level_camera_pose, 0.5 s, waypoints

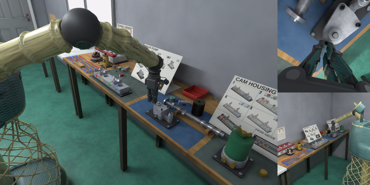R 96 548 884, 0 100 1, -45 1 -89, 8. Base. Camera 641, 1 49 87, 100 -2 0
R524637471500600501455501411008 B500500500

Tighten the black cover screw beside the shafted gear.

R529637474500600501400500502000
